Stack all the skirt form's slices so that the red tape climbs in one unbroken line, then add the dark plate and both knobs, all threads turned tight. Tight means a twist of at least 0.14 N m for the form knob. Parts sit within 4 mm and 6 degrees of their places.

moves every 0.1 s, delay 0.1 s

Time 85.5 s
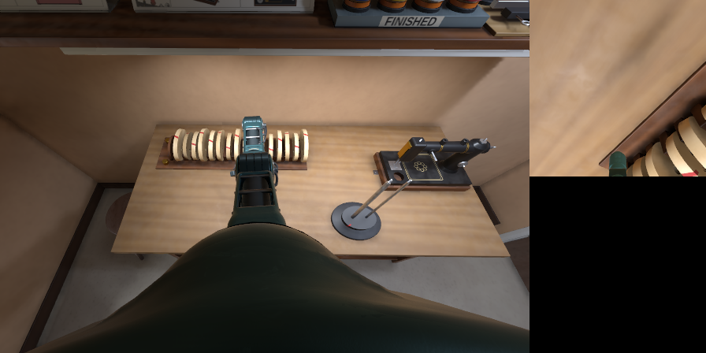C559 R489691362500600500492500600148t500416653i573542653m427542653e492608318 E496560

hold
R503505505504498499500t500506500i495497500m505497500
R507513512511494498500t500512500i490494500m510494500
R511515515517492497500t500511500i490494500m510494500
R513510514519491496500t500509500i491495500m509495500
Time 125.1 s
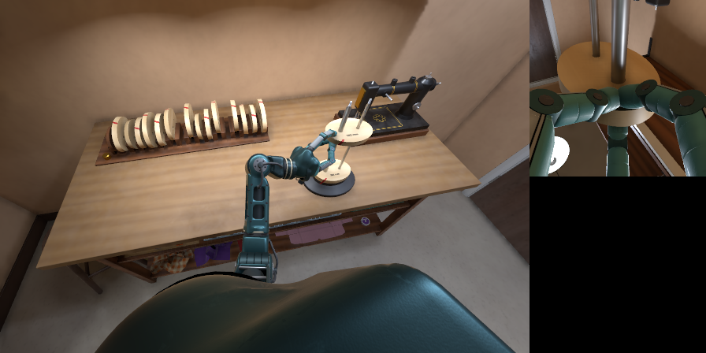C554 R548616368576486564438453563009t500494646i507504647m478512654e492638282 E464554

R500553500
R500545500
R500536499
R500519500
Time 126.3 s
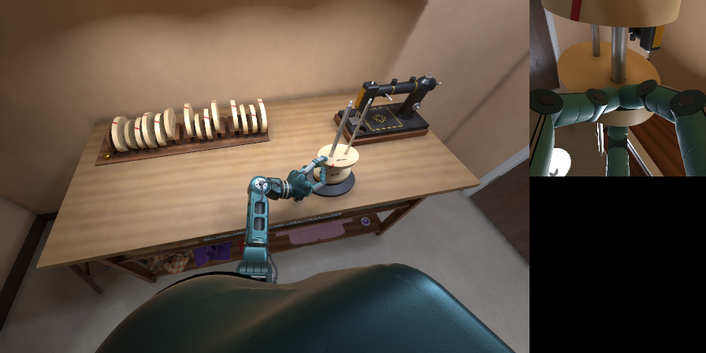C554 R548642368576490564439453564009t500494646i507504647m478513654e492641276 E464554

R500505499496500505500t500479506i517510505m499501498
R499506499496500506500t500481505i518510505m498501499
R499507499495500507500t500491502
R499507499494500508500t500499500i502501501
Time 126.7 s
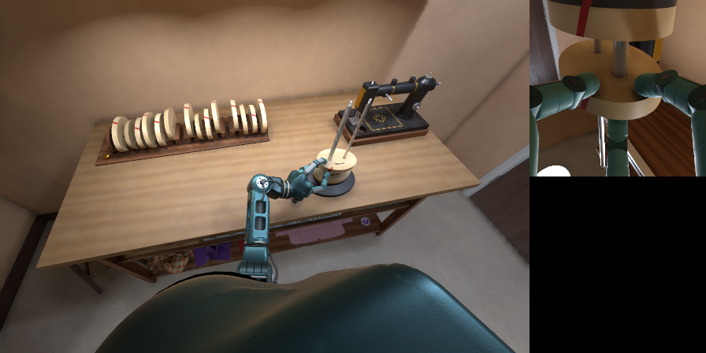C554 R548644367577500564444452567038t500471653i524514652m478513652e492641276 E464554

R500508499494500508500t500503499i498499500m501499500
R500510500494500509500t500509497i490494496m508495497
R499509500493500510500t500511496i486492494m513492495
R499507499493500510500t500505498i493496497m506496497
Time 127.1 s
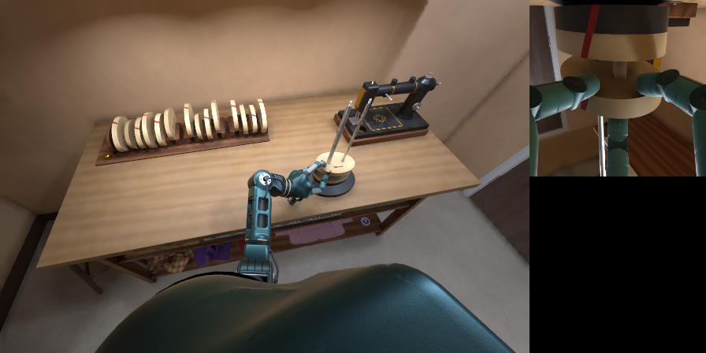C554 R548649367576515564450451571030t500476651i520512651m481511651e492640277 E464554

R498504497493500510500t500496502i505503502m495503502
R496501496493500509500t500494503i507504503m494504502
R495499496493500508500t500494503i507504503m494503502
R496499496494500507500t500498501i502501501m498501501
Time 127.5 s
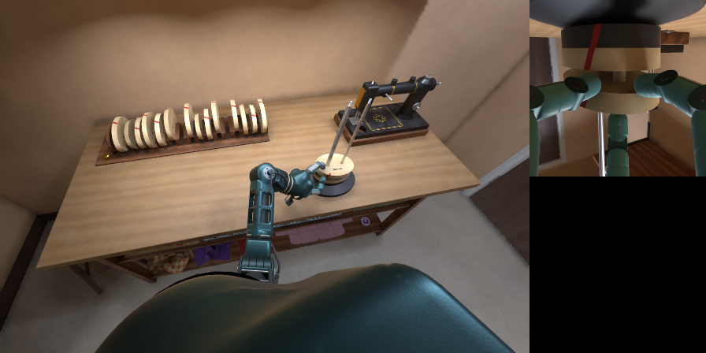C554 R546651366572532561456452576035t500474653i523513652m478513652e493639280 E464554

R498505498496500505500
R500512499
R501514501i499499500
R502511502
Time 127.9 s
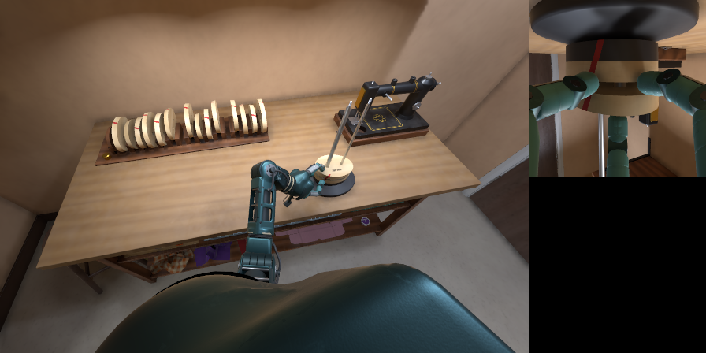C554 R546654365570539560459454579038t500473653i524514653m477514653e494639281 E464554

hold
R501501500
R500500500
hold
R499499499
R491493494
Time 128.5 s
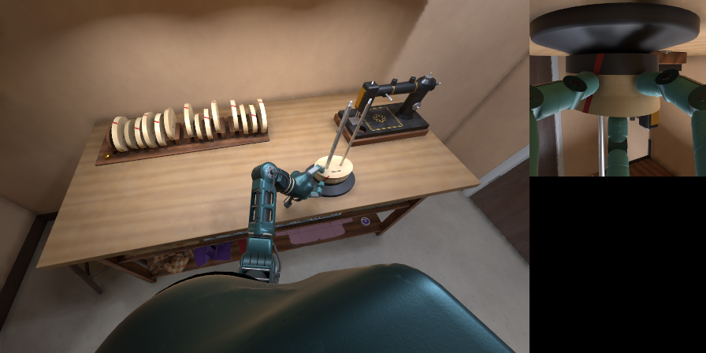C554 R546656366570539560459454579037t500473653i523513653m477513653e494639281 E464554

R481487490500498501500
R468487497499493504500
R460491511499487508500
R461496533500481513500
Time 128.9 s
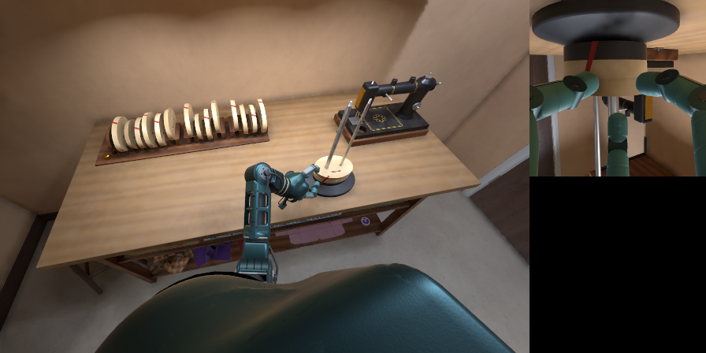C554 R538652364566541563457453577037t500473653i523513653m477513653e492640278 E464554

R466499550501476517500
R468498555502473518500
R466497552502472518500
R466496549502473518500
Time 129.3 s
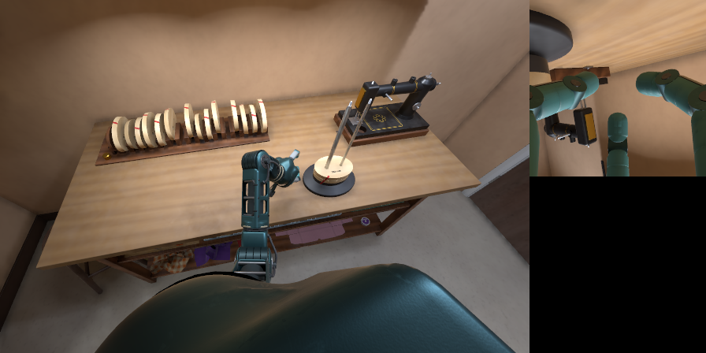C554 R522651382533551579446442560037t500473653i523513653m477513653e492636285 E464554

R469496546503474517500
R475496536503478514500
R481496524502484510500
R489497512501492505500
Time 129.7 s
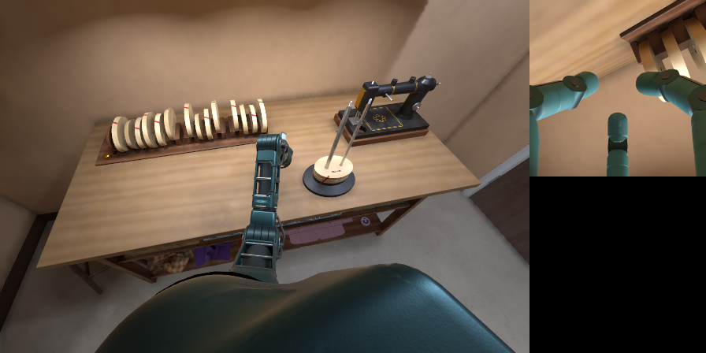C554 R507650401490551585443427538037t500473653i523513653m477513653e497629296 E464554

R497498503501497502500
hold
hold
hold
